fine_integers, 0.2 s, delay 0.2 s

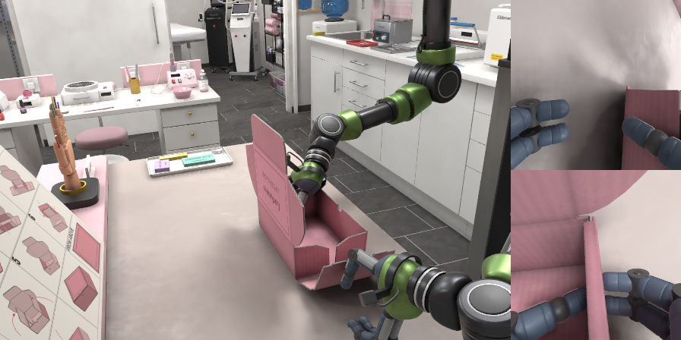R 528 -105 25, 72 0 -69, 0 -100 0, 5, tips 0 -10 127, 12 12 130, -12 12 130. L 522 251 42, 38 -63 -68, 0 -73 68, 45, tips 0 31 130, 12 -31 131, -12 -30 130. Base. Camera 799 764 527, -24 -89 -39, -96 28 -5
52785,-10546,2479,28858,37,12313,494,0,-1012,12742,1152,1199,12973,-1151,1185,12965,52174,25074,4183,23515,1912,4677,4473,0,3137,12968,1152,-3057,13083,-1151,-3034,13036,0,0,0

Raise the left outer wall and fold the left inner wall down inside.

52640,-10564,1750,28740,131,12791,15,0,-621,12544,1152,769,12753,-1152,702,12766,52212,18088,5434,21940,2200,4391,4483,0,3142,12961,1151,-3000,13054,-1151,-3107,13048,-3,-4,0
